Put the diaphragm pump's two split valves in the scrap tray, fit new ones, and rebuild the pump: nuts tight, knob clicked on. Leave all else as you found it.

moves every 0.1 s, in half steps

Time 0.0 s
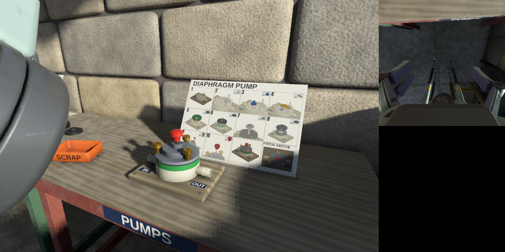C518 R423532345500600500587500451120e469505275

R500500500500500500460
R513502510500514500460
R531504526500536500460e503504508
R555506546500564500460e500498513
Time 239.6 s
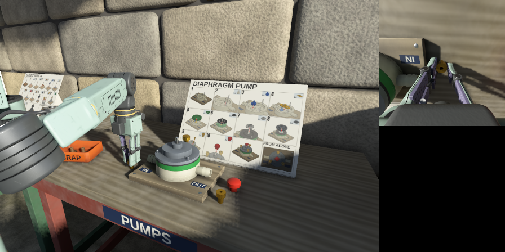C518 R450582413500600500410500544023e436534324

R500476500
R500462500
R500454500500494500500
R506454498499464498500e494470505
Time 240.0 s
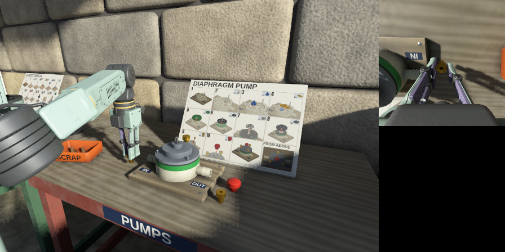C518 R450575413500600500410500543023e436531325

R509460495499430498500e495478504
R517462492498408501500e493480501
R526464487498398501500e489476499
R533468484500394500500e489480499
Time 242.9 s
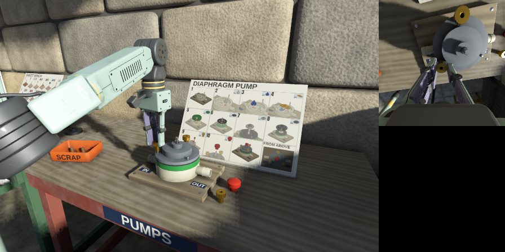C518 R475561400500600500579500439023e434528325

R500508500
hold
hold
R501504502500504500500
R501504502500516500500
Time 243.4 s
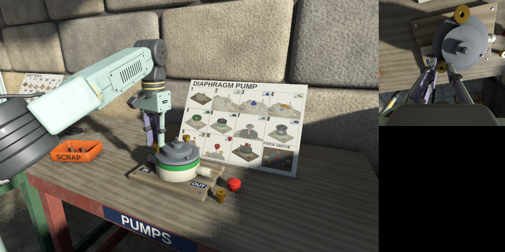C518 R475561400500600500579500438023e434528324

R501504502500556500500
R501504502500598500500e479460496
R501504502500620500500
R501504502500628500500e479460499
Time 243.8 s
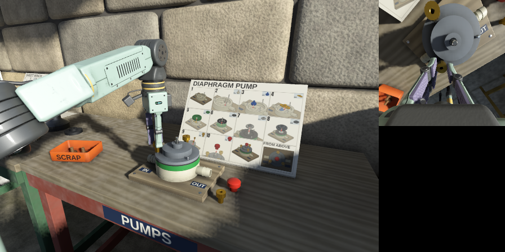C518 R475561400500600500532500405023e431521324

R501504502500626500500e487478500
R501504502500626500500e497496500
R501504502502628499500e502504499
R501504502500628500500e502502499
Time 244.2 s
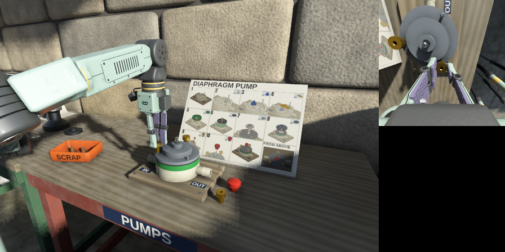C518 R475561400500600500446500416023e430519324

R501502502500628500500e503504500
R501502502499628498500e500500500
R501502502499628498500e502506499
R503502500500628500500e497498500
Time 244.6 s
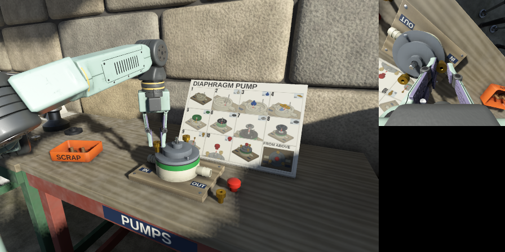C518 R475561400500600500400500491023e430519324

R503502500502626499500e499500498
R503502500499628498500e499500498
R503502500499628498500e502502499
R503502500499626498500e500500500
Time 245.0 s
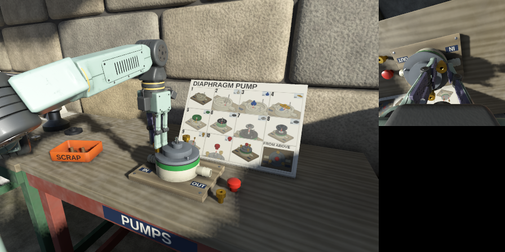C518 R475561400500600500430500572023e430519324

R502502499499628498500e499498498
R502502499499628498500e500500500
R502502499500628500500e500502500
R502500499500628500500e498496501
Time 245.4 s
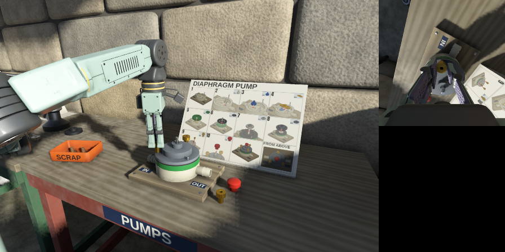C518 R475561400500600500513500599023e430519324

R500500500500626500500e500500500
R500500500500628500500e500500500
R500500500500628500500e501500502
R500500500500626500500e500498500
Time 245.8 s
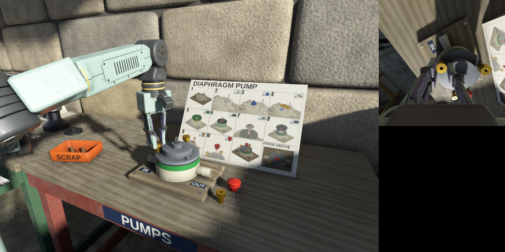C518 R475561400500600500586500551023e429519324

R500500500500626500500e500498500
R500500500500618500500e498496501
R498500501500578500500
hold
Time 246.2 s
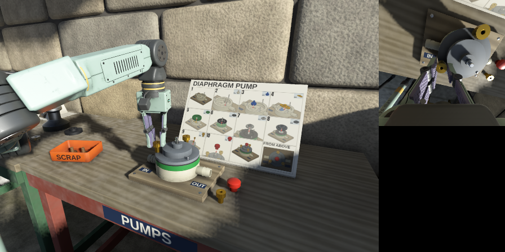C518 R475561400500600500597500478023e429518324

hold
hold
R498500501500496500510
R498500501500484500500
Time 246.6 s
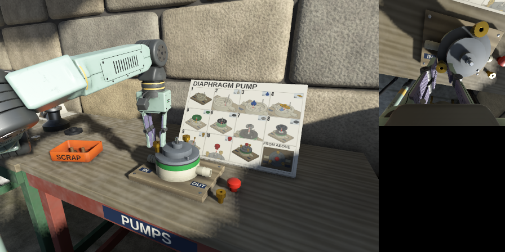C518 R475561400500600500597500477025e429518324

R498500501500444500500
R500500500500402500500
R502500499500378500500e513526500
R500500500500374500500e506510501
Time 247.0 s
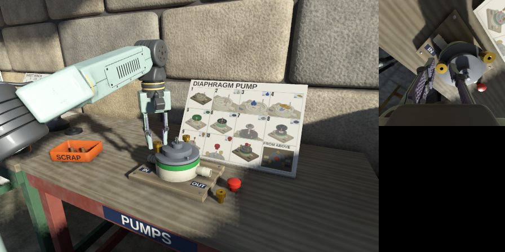C518 R475561400500600500590500543033e431523324

R499500498498376501500e501500502
R500500500500372500500e500498500
R500500500500376500500e500500500
R500500500500374500500e497494500
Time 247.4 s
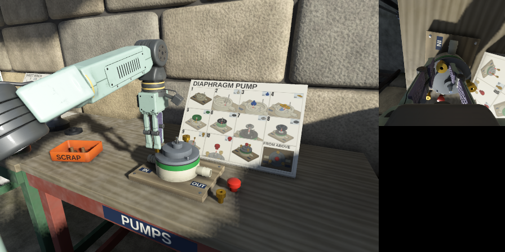C518 R475561400500600500521500598033e432523324

R500502500500376500500e503506500
R500500500500376500500e500500500
R500500500500372500500e500500500
R500498500500372500500e500500500
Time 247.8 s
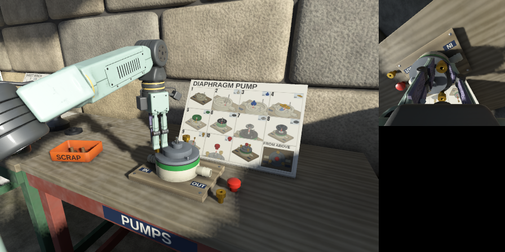C518 R475561400500600500437500577033e432523324

R500500500500374500500e499500498
R500500500500376500500e502504499
R500500500500376500500e499500498
R500500500500374500500e500500500
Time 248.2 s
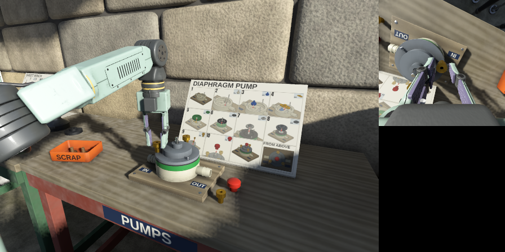C518 R475561400500600500400500499033e432523324

R500500500500374500500e497496500
R500500500500374500500e497496500
R500500500500372500500e502504499
R500500500500372500500e500498500
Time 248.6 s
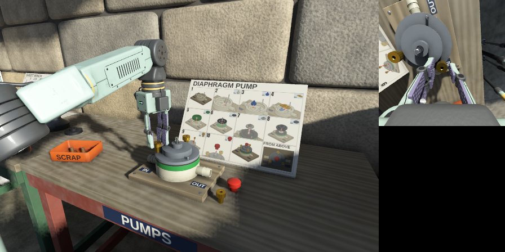C518 R475561400500600500439500421033e432523324

R500500500500376500500e501500502
R500500500500374500500e498498501
R500500500500374500500e500500500
R502500499500372500500e501500502
